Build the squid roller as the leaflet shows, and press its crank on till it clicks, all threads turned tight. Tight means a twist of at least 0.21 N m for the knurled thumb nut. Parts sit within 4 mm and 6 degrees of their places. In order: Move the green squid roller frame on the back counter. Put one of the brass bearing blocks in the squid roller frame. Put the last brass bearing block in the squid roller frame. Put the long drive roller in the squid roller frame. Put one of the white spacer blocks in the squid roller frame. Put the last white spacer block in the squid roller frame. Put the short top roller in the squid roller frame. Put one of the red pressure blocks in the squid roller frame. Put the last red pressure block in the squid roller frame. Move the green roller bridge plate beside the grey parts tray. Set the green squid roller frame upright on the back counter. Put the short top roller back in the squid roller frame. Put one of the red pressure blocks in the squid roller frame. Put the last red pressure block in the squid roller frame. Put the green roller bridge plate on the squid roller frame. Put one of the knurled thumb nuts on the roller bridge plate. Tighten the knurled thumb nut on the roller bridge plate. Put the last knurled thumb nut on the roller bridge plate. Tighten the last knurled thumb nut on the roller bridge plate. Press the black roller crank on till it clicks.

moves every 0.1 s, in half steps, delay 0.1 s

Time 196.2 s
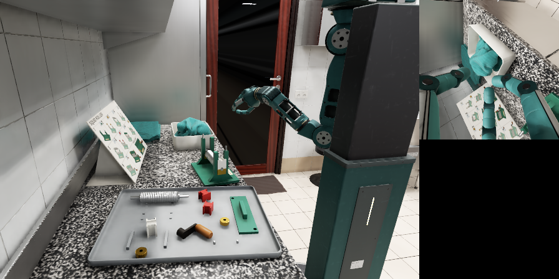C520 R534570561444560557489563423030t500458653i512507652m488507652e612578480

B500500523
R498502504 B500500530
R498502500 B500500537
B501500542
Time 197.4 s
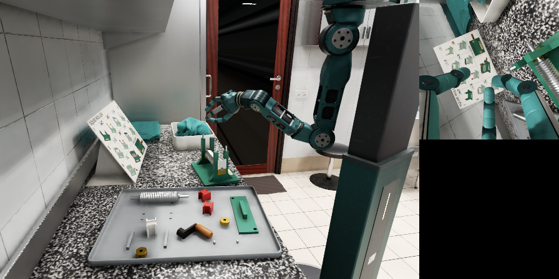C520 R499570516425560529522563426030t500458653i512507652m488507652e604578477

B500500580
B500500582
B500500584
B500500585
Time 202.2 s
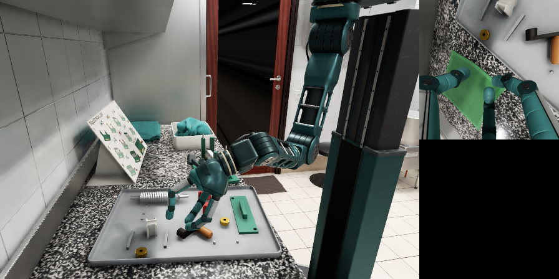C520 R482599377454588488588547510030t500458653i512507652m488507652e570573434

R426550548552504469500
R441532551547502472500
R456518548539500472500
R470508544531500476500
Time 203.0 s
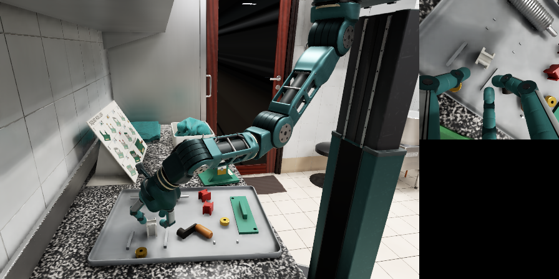C520 R464608396488591539597503524030t500458653i512507652m488507652e541553418

R498500506504500498500
hold
hold
hold
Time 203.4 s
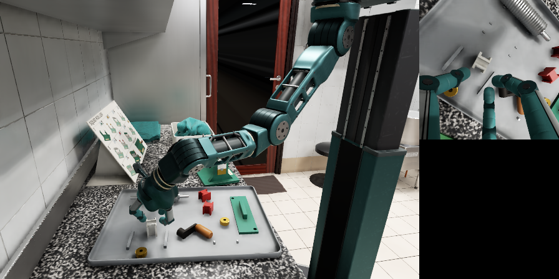C520 R464608398490591541597500524030t500458653i512507652m488507652e539551418

hold
Rt500496500i497498500m503498500
hold
hold
hold
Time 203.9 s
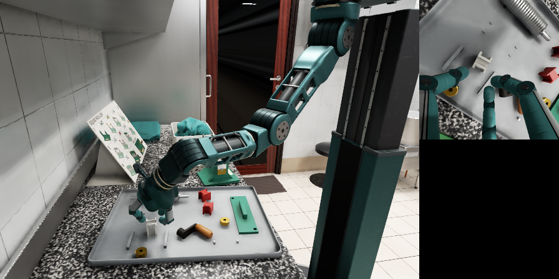C520 R464608398490591541597500524029t500454653i510506652m490506653e539551417

hold
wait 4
R495516510
R491532520
R491538522
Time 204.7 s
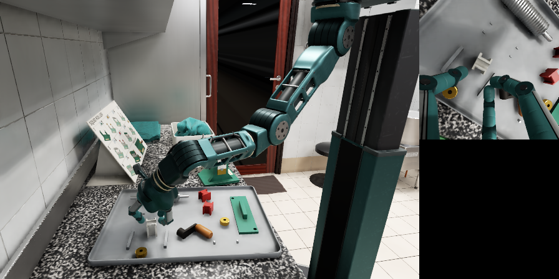C520 R463611399490591541597500524028t500454653i509505652m491505652e539551418

R491536520
R493530516
R497526512
R496520508
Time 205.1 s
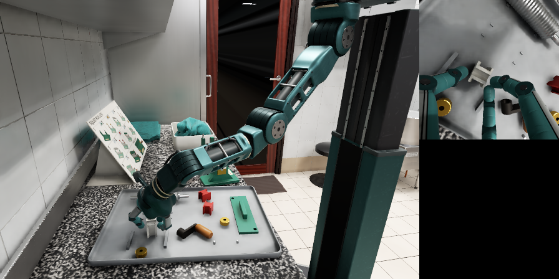C520 R461618403490591541597500524028t500454653i509505652m491505652e538551419

R496516506
hold
R498502502
hold
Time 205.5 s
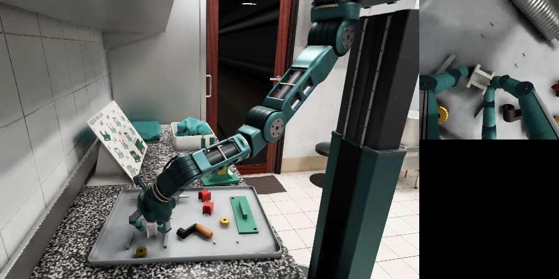C520 R461621404490591541597500524028t500454653i509505652m491505652e536550420

hold
Rt500511500
Rt500515500
hold
Rt500508500
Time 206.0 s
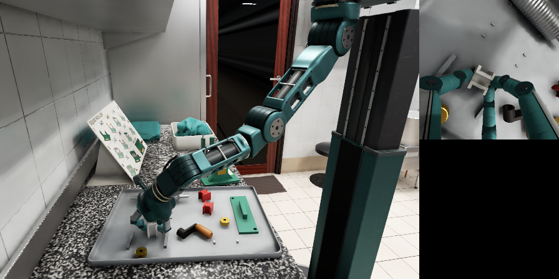C520 R461621404490591541597500524022t500463653i509505652m491505653e536550420

Rt500511498
Rt500515497i499499500
Rt500518495i498499500
Rt500520494i497498500m502499499
Rt500522492i496498499
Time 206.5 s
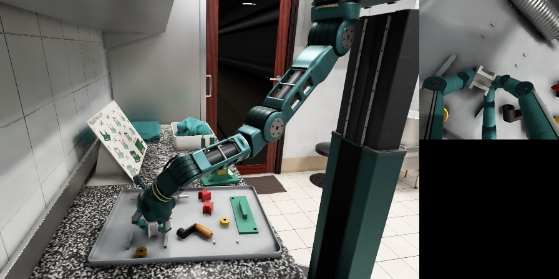C520 R461621404490591541597500524021t500466654i510506653m490506653e536550420

Rt500523490i495497498m504498498
hold
hold
R498482504500502500500
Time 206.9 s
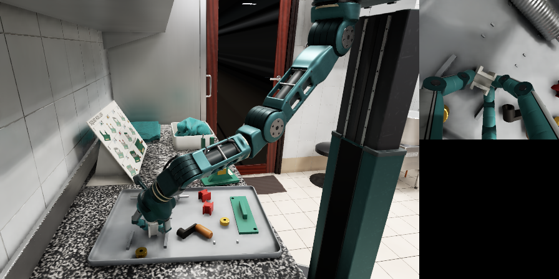C520 R461621404490591541597500524021t500467653i510506654m490506653e536550420

R494464508500504500500
R491452518500506502500
R491454526500508502500
R495470520500506500500
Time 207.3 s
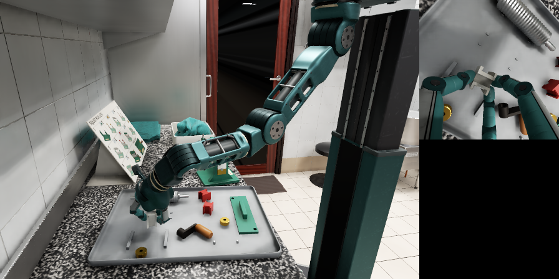C520 R459613407491590542598501520021t500467653i510506654m490506653e537552421

hold
hold
hold
hold
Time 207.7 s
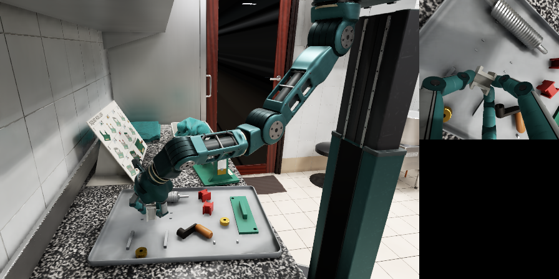C520 R459611409492591542598500519021t500467653i510506654m490506653e537552423

R497488514502504500500
R492478532502510500500
R489472551502514502500
R487472565502518500500
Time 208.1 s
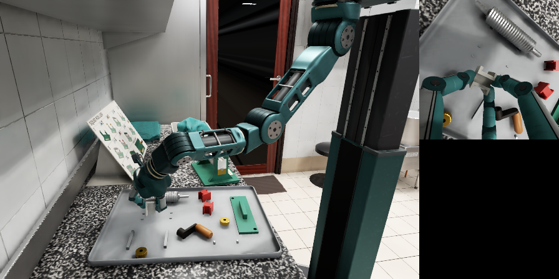C520 R458608413494590543599500514021t500467653i510506654m490506653e536552424

R488470581502524500500
R489466591502528502500
R493466598504530502500
R497468602504530500500
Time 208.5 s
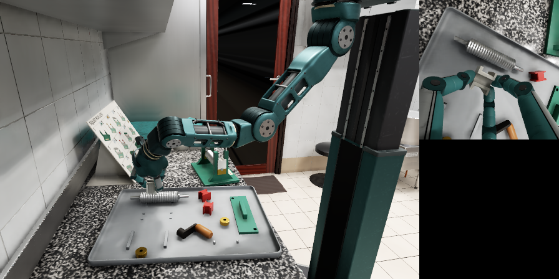C520 R456601432501589545600501495021t500467653i510506654m490506653e534553430

R503468604502532500500
R509466604502532500500
R515466603502532500500
R521468601502534500500
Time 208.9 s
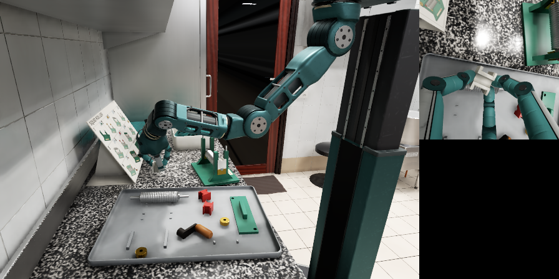C520 R458594454512589544596501472021t500467653i510506654m490506653e531553439

R527468601502534500500
R531468599502534500500
R537468596502536500500
R541468594500536500500
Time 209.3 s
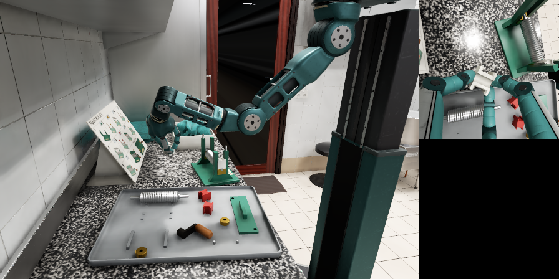C520 R464587476522589540586502448021t500467653i510506654m490506653e530554448

R547468592500536500500
R553470589500538500500
R558476583498538500500
R560480579498536500500
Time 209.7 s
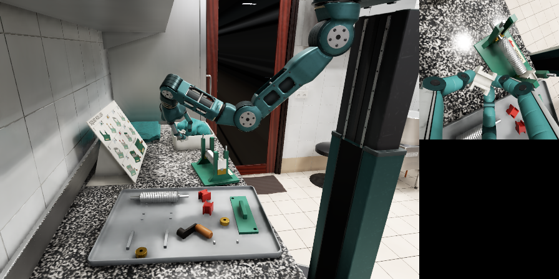C520 R475580495532589532568502426021t500467653i510506654m490506653e530554458

R562486573498536500500
R564492567498536500500
R561500557498534502500
R553506547500530502500
